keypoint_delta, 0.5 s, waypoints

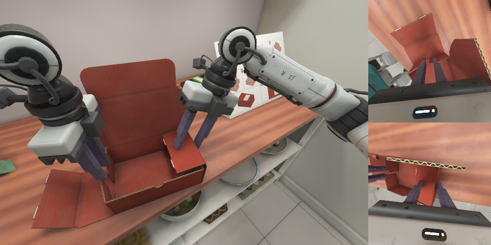R 9 312 282, -35 93 -13, 87 37 33, 50. L -196 314 205, 0 100 3, -10 -3 99, 24. Base. Camera 394, 0 64 77, 100 0 0

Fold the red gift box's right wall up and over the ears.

R457516485587544533582492531 L499515501502502486500498495 B500500500
